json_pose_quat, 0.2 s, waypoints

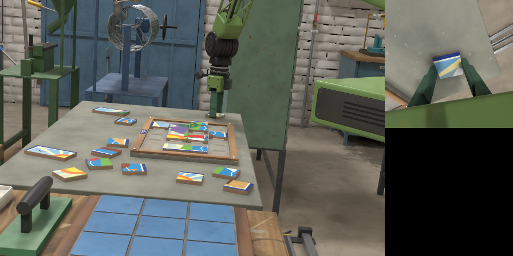R 924 -216 -3, 0 0 -100, 51 -86 0, 54. Base. Camera -442 1034 391, 74 -63 -24, -63 -77 8
{"arm": {"position": [0.924, -0.216, -0.003], "rotation": [0.000, 0.964, 0.266, -0.001], "gripper": 0.054}, "base": [0.000, 0.000, 0.000]}

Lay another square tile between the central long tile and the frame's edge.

{"arm": {"position": [0.923, -0.216, -0.002], "rotation": [0.001, 0.963, 0.268, 0.000], "gripper": 0.043}}
